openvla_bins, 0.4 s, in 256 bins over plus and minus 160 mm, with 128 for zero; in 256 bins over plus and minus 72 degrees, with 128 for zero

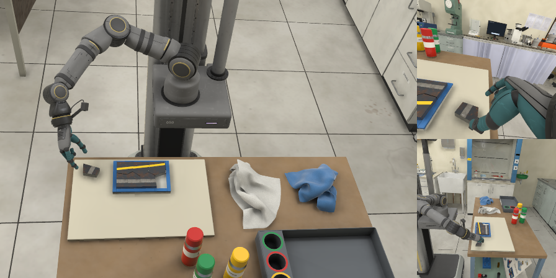R -409 62 1521, 43 69 58, -23 71 -67, 37, tips 12 5 105, 13 73 105, 5 37 62. Base. Camera 1302, 13 -65 -75

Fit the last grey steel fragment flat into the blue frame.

143 146 142 129 128 127 93 128 131 128 128 125 128 128 128 128 128 128 128
